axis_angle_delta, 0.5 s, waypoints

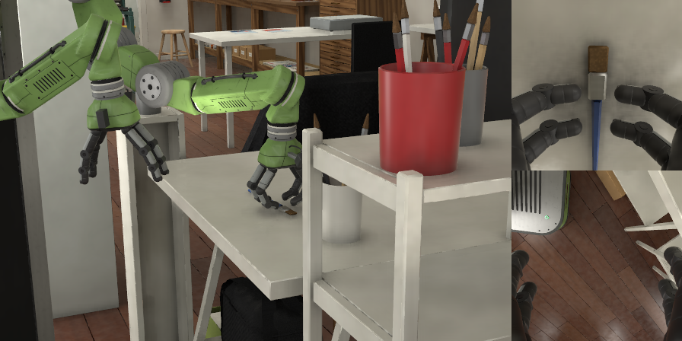R 361 -132 128, 7 10 -99, 98 17 8, 126, tips 18 -74 147, 18 74 147, -18 74 147, -18 -74 147. L 571 132 9, -5 4 -100, -63 -77 0, 28, tips 18 22 131, 18 -21 130, -18 -21 130, -18 21 130. Camera 1169 -1321 508, -40 88 -26, 91 41 -2

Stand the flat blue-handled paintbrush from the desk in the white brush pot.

right position: 0.0 0.0 0.0
left position: 0.1 0.0 -0.9; gripper: 2.8; thumb: 0.0 0.0 0.0; index: 0.0 0.0 0.0; middle: 0.0 0.0 0.0; ring: 0.0 0.0 0.0
